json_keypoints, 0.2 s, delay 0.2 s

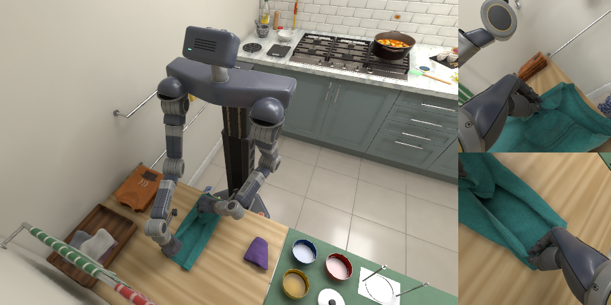R 510 -79 816, -2 -53 -85, 3 85 -53, 0, tips 14 39 125, 23 50 125, 5 50 126, -12 47 122, -28 49 109. L 279 -24 836, -1 -42 -91, 0 91 -42, 0, tips 15 -39 126, 23 -51 126, 5 -50 126, -12 -47 122, -28 -49 109. Base. Camera 718 398 1899, -58 -33 -75, -43 90 -6
{"right": {"points": [511.9, -14.6, 917.9, 509.2, -87.1, 821.7, 509.8, -70.2, 811.0], "thumb": [14.3, 38.7, 125.1], "index": [22.5, 49.6, 125.4], "middle": [5.0, 50.3, 125.7], "ring": [-12.5, 47.4, 121.9], "little": [-27.9, 48.8, 108.8]}, "left": {"points": [280.0, 26.9, 944.2, 279.4, -14.8, 831.3, 279.3, -32.9, 839.8], "thumb": [14.7, -39.1, 125.6], "index": [22.9, -50.6, 125.8], "middle": [4.5, -50.2, 125.9], "ring": [-12.2, -46.6, 121.6], "little": [-27.9, -49.0, 109.2]}, "base": [0.0, 0.0, 0.000]}

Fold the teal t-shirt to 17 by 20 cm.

{"right": {"points": [511.6, -3.1, 909.7, 509.2, -81.3, 818.1, 509.8, -65.0, 806.4], "thumb": [18.1, 70.7, 110.1], "index": [18.7, 32.2, 117.8], "middle": [5.0, 41.5, 121.2], "ring": [-12.5, 47.6, 121.9], "little": [-27.7, 48.7, 108.7]}, "left": {"points": [281.0, 46.2, 930.4, 280.4, -0.8, 819.5, 280.4, -18.5, 828.8], "thumb": [18.4, -71.9, 110.6], "index": [19.0, -32.7, 117.8], "middle": [4.8, -42.0, 121.2], "ring": [-12.2, -46.5, 121.6], "little": [-27.9, -49.8, 109.2]}}
